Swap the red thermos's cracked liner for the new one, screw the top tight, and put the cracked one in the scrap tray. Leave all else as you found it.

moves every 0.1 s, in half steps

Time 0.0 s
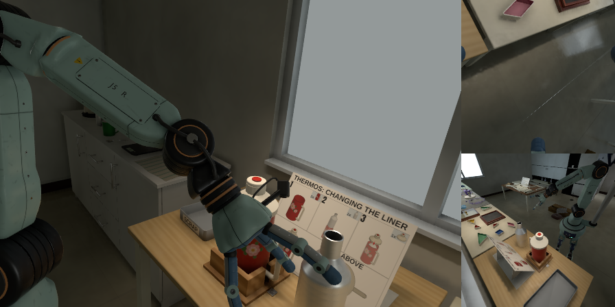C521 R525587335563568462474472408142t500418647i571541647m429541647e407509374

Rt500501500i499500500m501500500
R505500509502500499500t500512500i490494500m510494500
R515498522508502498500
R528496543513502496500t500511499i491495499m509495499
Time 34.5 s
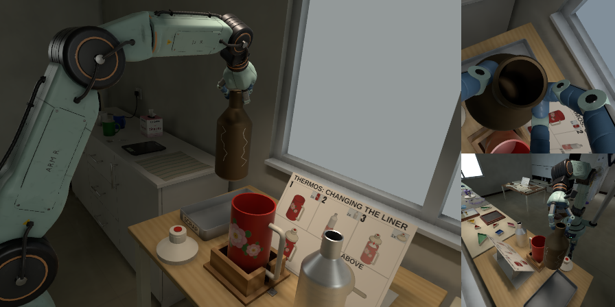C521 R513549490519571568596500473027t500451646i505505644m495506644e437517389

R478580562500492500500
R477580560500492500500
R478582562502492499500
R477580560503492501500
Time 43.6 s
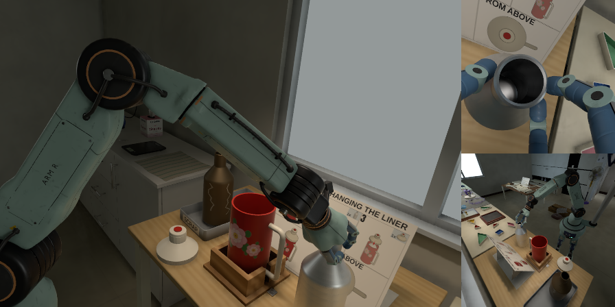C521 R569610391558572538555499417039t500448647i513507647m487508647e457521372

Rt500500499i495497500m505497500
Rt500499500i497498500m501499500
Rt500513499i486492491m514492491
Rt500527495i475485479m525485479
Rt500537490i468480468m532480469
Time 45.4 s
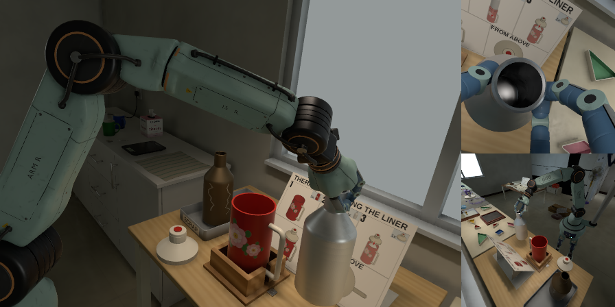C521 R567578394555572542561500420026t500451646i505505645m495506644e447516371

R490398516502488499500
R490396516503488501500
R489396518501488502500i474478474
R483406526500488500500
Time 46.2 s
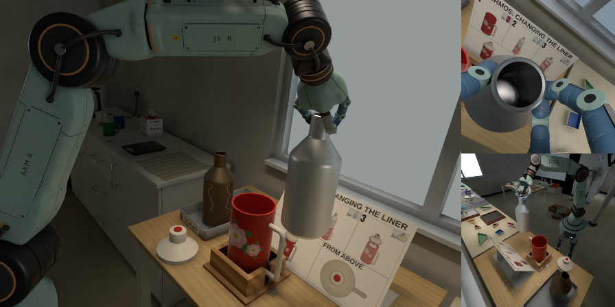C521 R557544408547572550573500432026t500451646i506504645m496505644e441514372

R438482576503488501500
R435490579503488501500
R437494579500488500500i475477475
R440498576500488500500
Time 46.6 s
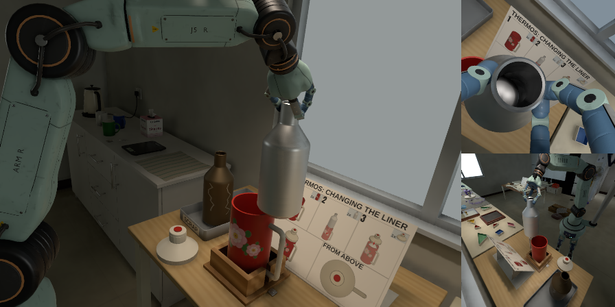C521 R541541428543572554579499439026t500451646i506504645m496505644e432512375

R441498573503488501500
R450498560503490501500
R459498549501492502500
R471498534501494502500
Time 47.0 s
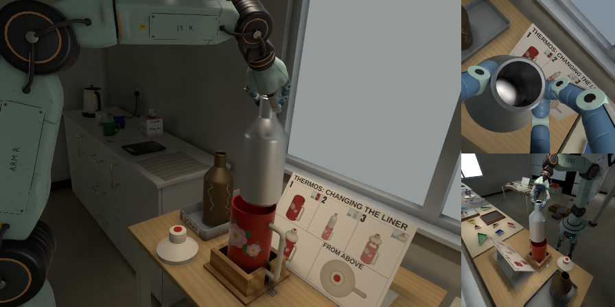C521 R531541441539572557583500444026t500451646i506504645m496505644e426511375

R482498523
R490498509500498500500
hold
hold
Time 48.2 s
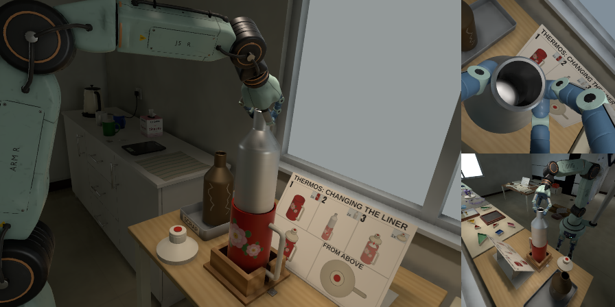C521 R530552444537572559584501446026t500451646i507504645m497505643e425510375

R499544498i476477476
R499560498
R499574498
R499580498
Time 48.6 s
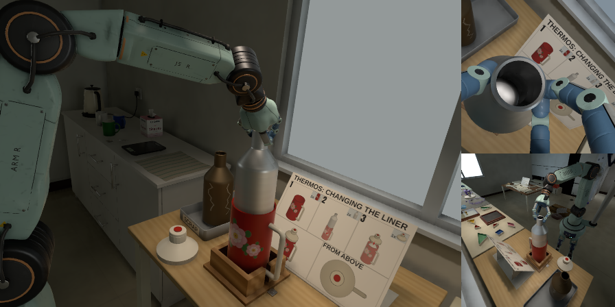C521 R530564444537572559584501446026t500450646i507504645m497505643e426510375

R499582498
R499584498
R499582498
R499580498
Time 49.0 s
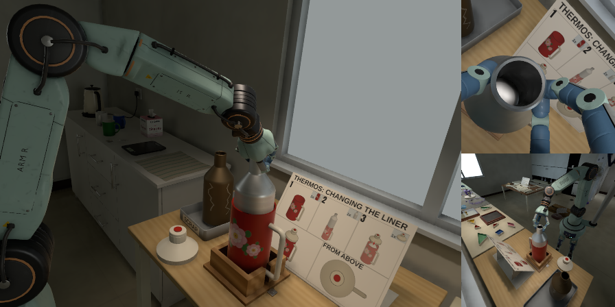C521 R530585444537572559584501446026t500450646i507504645m497505643e429511377

R499580498
R499574498i477477477
R497564499
R497544499
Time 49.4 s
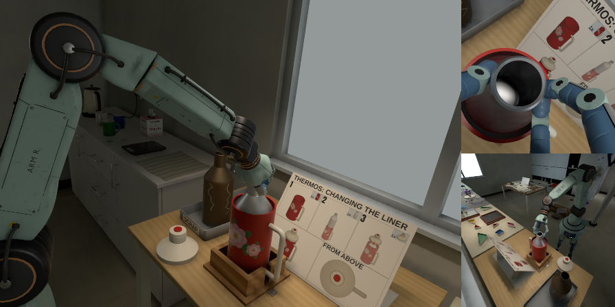C521 R530601444537572559584501446026t500450646i507504645m497505643e435513379

R499528498
R499520498
R499516498500502500500
R498508501
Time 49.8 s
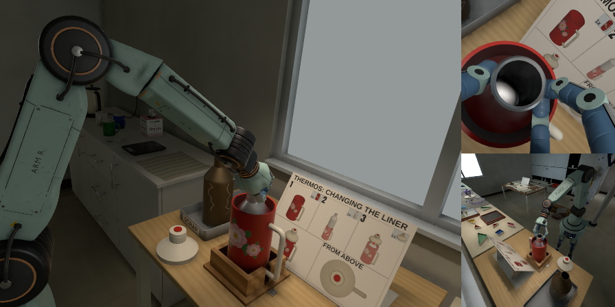C521 R530605444538572559584501445026t500450646i507503645m497505643e437514380

hold
R499500498
hold
Rt500511499i491489491m510491492
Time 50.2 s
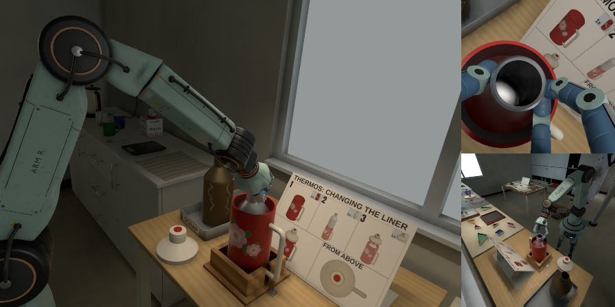C521 R530605444538572559584501446026t500450646i507503645m499505642e437514380

Rt500480498i508504499m488500501
Rt500474496i508504500m487496500
Rt500473494i508505499m488497499
R498502501t500488499i510507501m487503503
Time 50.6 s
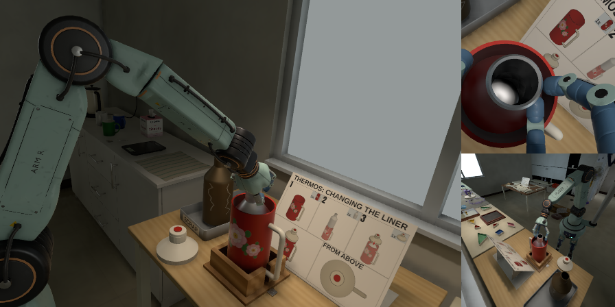C521 R530605444538572559584501446053t500424642i514507644m489502642e437514380

Rt500505503m486508505
Rt500512505i505503502m484514507
Rt500511503m486517505
Rm492513503
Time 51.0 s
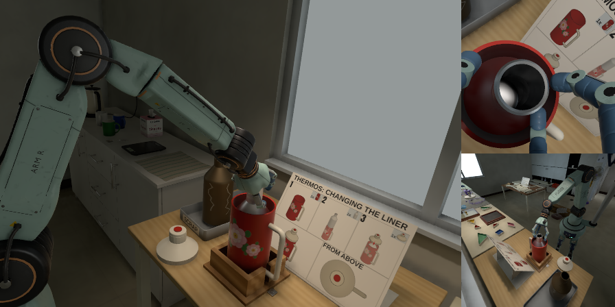C521 R530605444538572559584501446065t500434646i520511645m472518649e437514380

Ri500500501m503500500
Ri500501501m508493498
Rm508491498
Rm505494498
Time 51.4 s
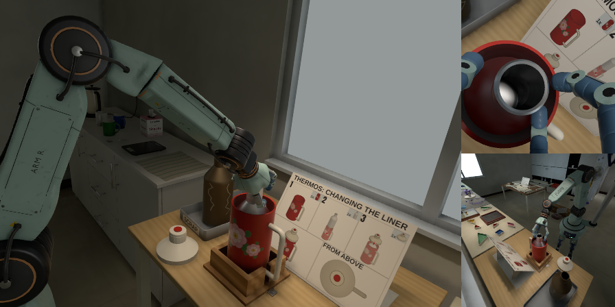C521 R530605444538572559584501446060t500435647i520511646m478513648e437514380

R500498500t500517500i516509500m487506499
R501484502t500516500i522513500m479512499
R501468502497498499500
R494446502497494497500
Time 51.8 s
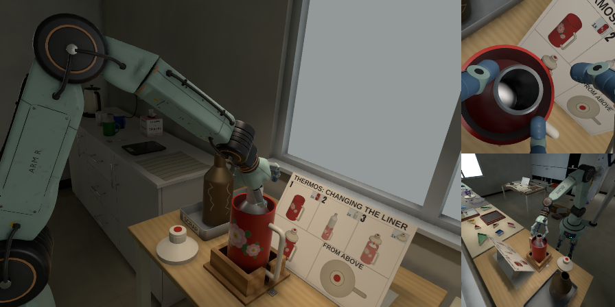C521 R530600444537572558585500447078t500450647i539523647m460523647e436514380

R483430507494488494500
R459440517486474488500
R437460526477462482500
R424480532473456481500
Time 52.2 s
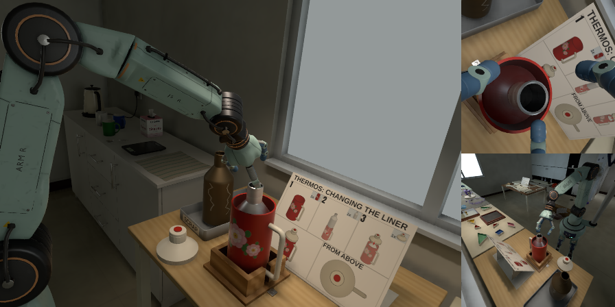C521 R519589448533576557593484467082t500451647i542524646m458525647e427511377

R418492532473452481500
R420500532474450483500
R420502532472450484500
R426506532474450485500
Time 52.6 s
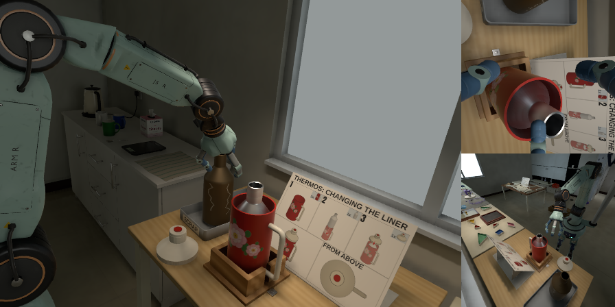C521 R501589455524583550594468508082t500451647i542524646m458525647e421510374

R430514531475450487500
R437532526473450488500
R445548524473450488500
R452558521475450489500
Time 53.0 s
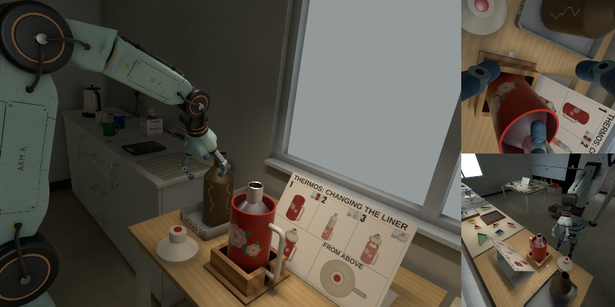C521 R488598461515590540580465549082t500451647i542524646m458525647e421510375

R459566517476448491500
R463572516475448493500
R465574515475448493500
R467574515477446495500
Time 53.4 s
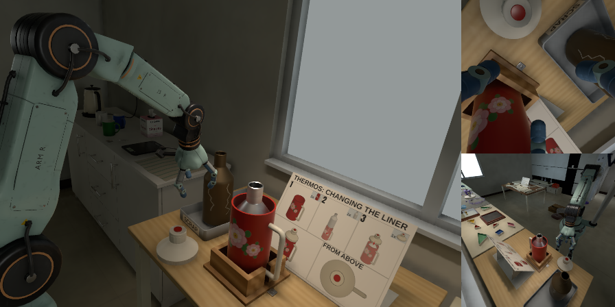C521 R479614464508596527551473582082t500451647i542524646m458525647e427513384

R469574514478448497500
R469574514478448497500
R469574514478448497500
R469574514477446499500
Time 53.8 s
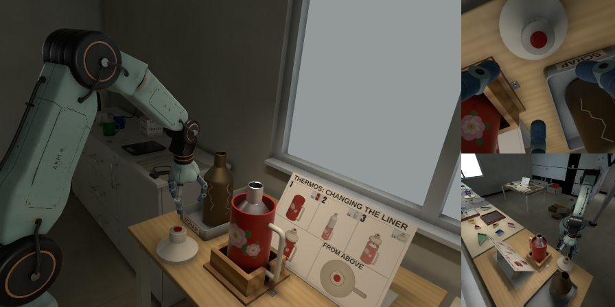C521 R472630466502599511513488598082t500451647i542524646m458525647e433518395

R471570513477450501500
R478554511484462501500
R483536507490472501500
R490518503496486499500
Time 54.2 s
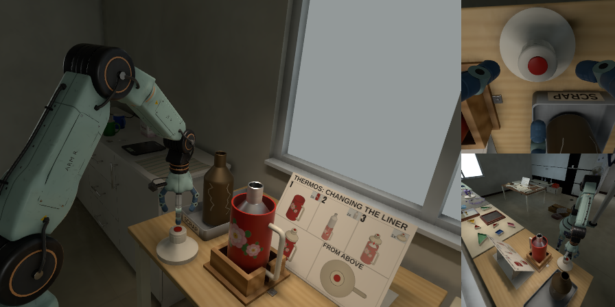C521 R468641468500600500487500599082t500451647i542524646m458525647e436525406

hold
R500500500500500500500
hold
R500502500
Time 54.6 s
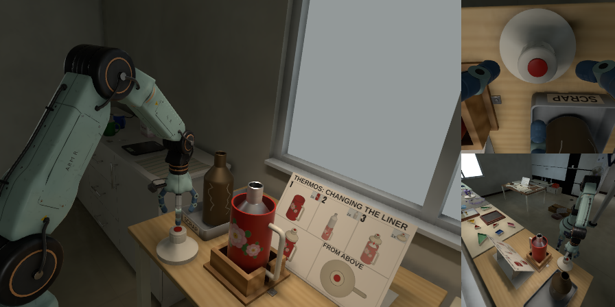C521 R468641468500600500486500599082t500451647i542524646m458525647e436525407

R500512500
R502526499
R502542499
R499554498
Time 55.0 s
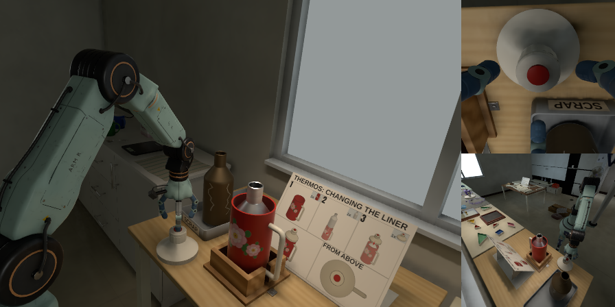C521 R468648468500600500486500599082t500451647i542524646m458525647e438527409

R499556498
R500550500501502502500
R500540500
R500530500
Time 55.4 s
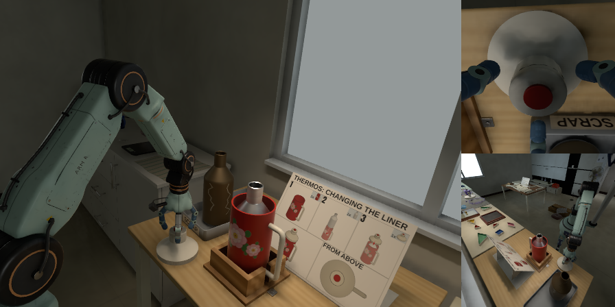C521 R468659468499600500487500599082t500451647i542524646m458525647e440532414

R499516498
hold
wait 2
Rt500505500i496498500m504497500
hold
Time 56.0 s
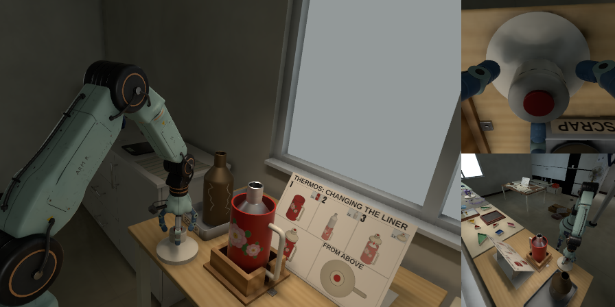C521 R468660468499600500487500599081t500452647i542524646m458524647e441533415

Rt500505500i496497500m504497500
Rt500505500i496497500m504498500
Rt500505500i496498500m504498500
Rt500505500i496498500m504498500
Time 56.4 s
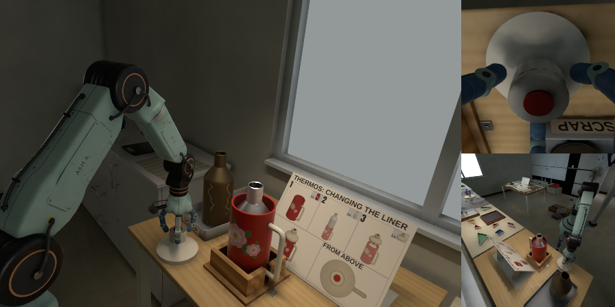C521 R468660468499600500487500599069t500458647i537521646m463521647e441533415

Rt500505500i496498500m504498500
Rt500505500i496498500m504498500
Rt500505500i496498500m504498500
Rt500505500i496498500m504498500
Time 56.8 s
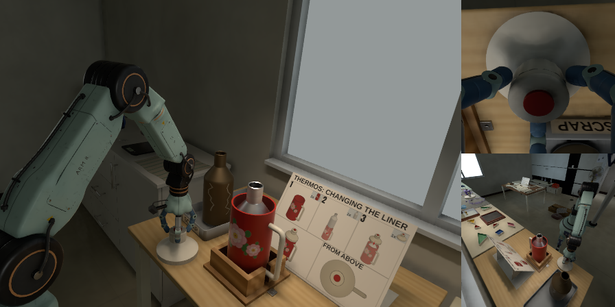C521 R468660468499600500487500599058t500464647i533519647m467519647e441533415

Rt500505500i496498500m504497500
Rt500501500i496497500m504497500
Rt500506498i492495498m508496498
Rt500518493i478487490m522487490
Rt500530487i466480481m535480481
Rt500532485i463478477m537479477
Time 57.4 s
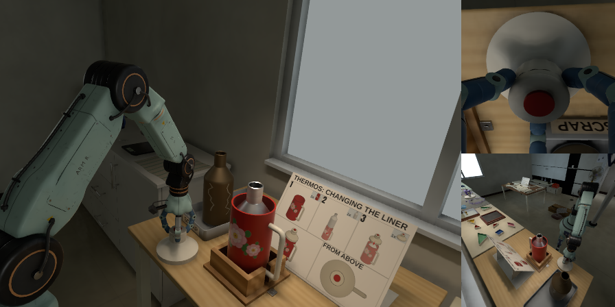C521 R468660468499600500487500599051t500468646i529517646m471517646e441533415

R500492500i464479478m536479478
R500476500500498500500t500530486
R500454500499496498500i464478478m536479479
R500430500499492498500
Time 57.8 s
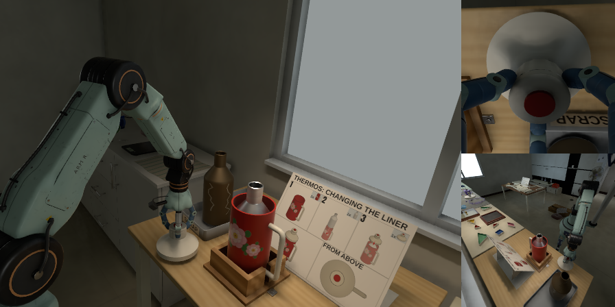C521 R468654468500600500486500599050t500468646i529518646m471517646e439530413

R504414499500484500500
R511406496500472500500
R519404494500464500500
R527402492500458500500
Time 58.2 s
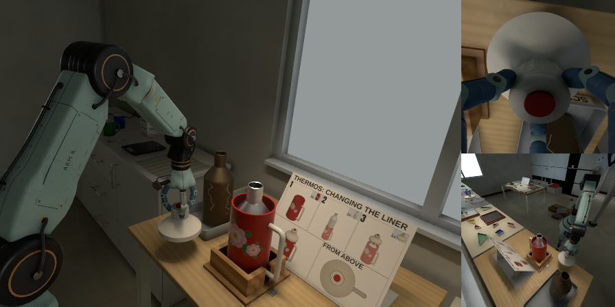C521 R470634467500600500467500594050t500468646i529517646m471517646e435523403

R531402490498454501500
R534402487498454501500
R534402489500454500500
R534402489500454500500
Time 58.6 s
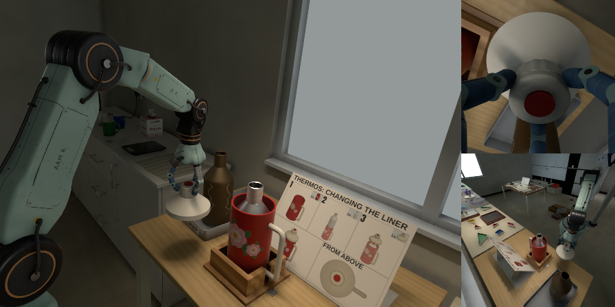C521 R477612464500600500436500577050t500468646i529517646m471517646e433518396

R534404487500454500500
R536404487500454500500
R542404487499454498500
R547410483497454499500
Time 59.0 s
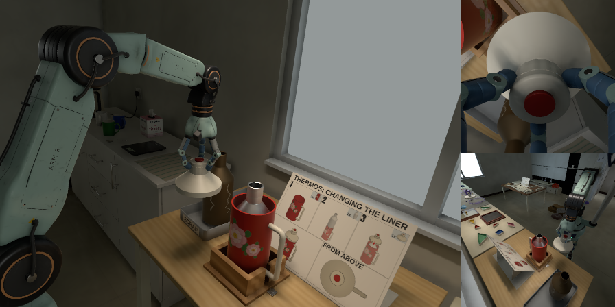C521 R485591461500600501414500550050t500468646i529517646m471517646e433517392

R557420480498452501500
R570432476500450500500
R583452471500452500500
R590474467500452500500
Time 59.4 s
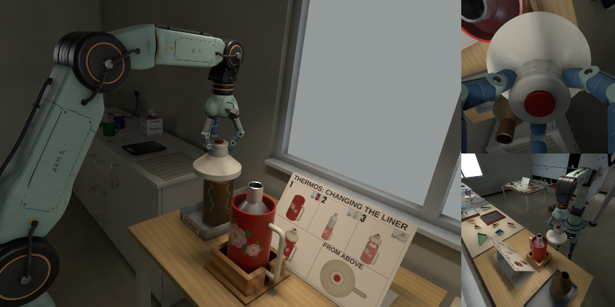C521 R500576456500600500401500516050t500468646i529517646m471517646e440519393

R596492465499452498500
R597504463499452498500
R586520468499456498500
R564540476500462500500
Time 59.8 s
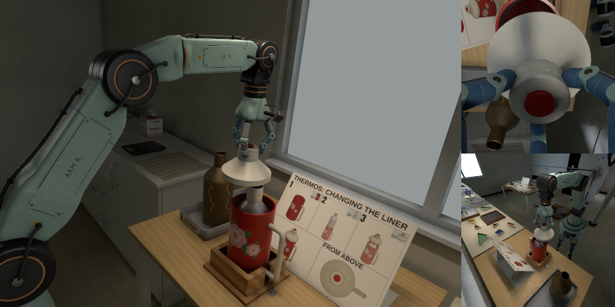C521 R521576448500600500402500480050t500468646i529517646m471517646e452526396

R536552487500472500500
R515558493499484498500
R506554498
R500544500501498497500
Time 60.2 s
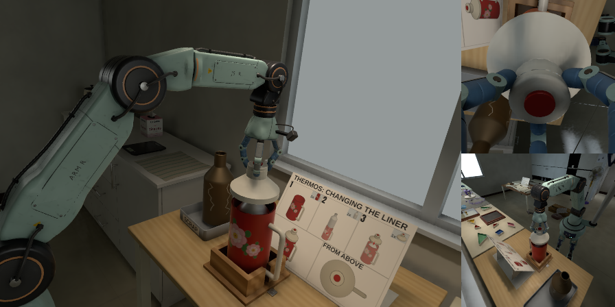C521 R526588446500600500406499466050t500468646i529517646m471517646e455528396

R500528500
R500510500
R500502500500500500500
hold
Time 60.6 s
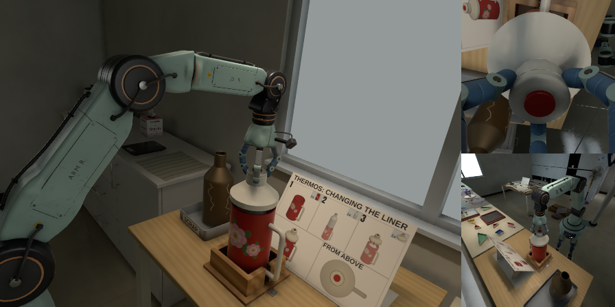C521 R526592446500600500406500466050t500468646i529517646m471517646e454527396

hold
R500504500
R500508500
R500510500i464477478
R500512500498500501500
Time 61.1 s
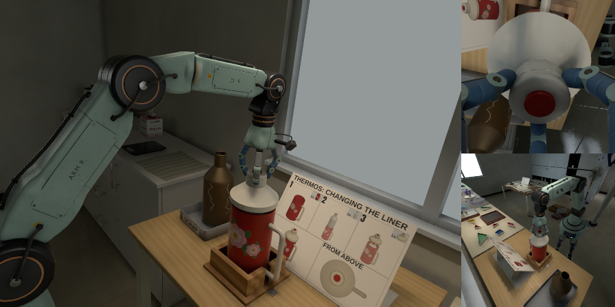C521 R526594446500600500406500466050t500468646i529517646m471517646e454527396

R500512500
R500508500
R498504501
hold
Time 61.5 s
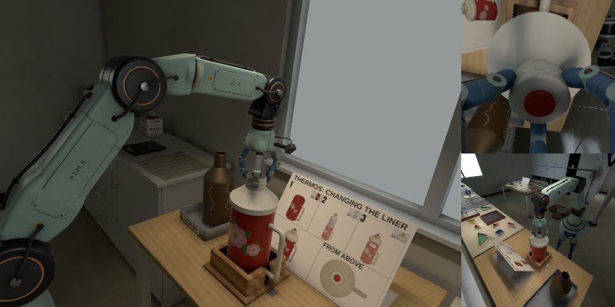C521 R526596446500600500406500466050t500468646i529517646m471517646e454528396

hold
hold
R502504499
R501508502
R501510502
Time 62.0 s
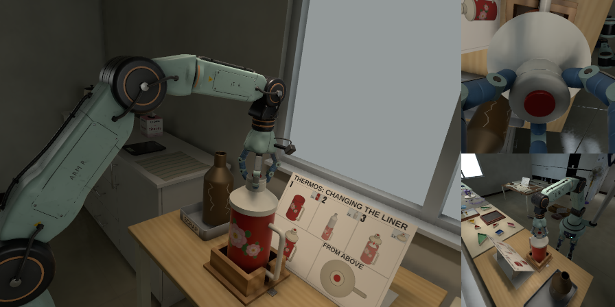C521 R526597446500600500406500466050t500468646i529517646m471517646e455528397

R501508502500504500500
R501506502500532500500
R500502500500562500500
R500502500500584500500
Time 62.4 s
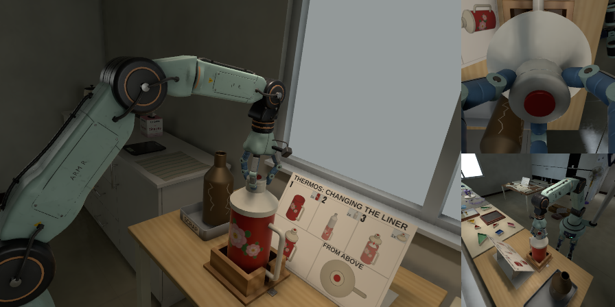C521 R526598447500600500401500489050t500468646i530517646m472517646e455528397

R500502500500600500500
R499502498501606502500
R499504498501606502500
R499504498500604500500
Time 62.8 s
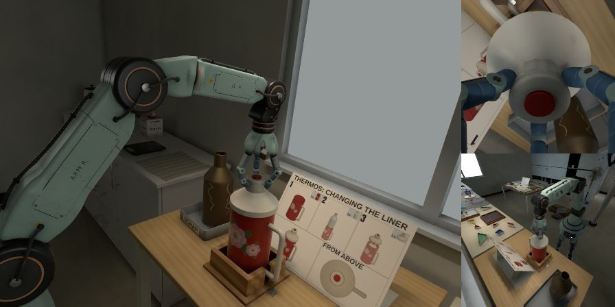C521 R526598446499600500421500562050t500468646i530517646m472517646e455528397

R499502498500606500500
R500502500500606500500
R500504500500606500500m534478479
R497504499500604500500
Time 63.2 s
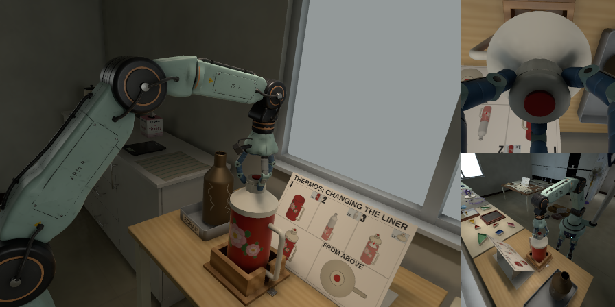C521 R526598446500600500490500599050t500468646i530517646m472517646e455528397

R498502501500606500500
R498504501500606500500
R498504501500606500500
R500504500500606500500
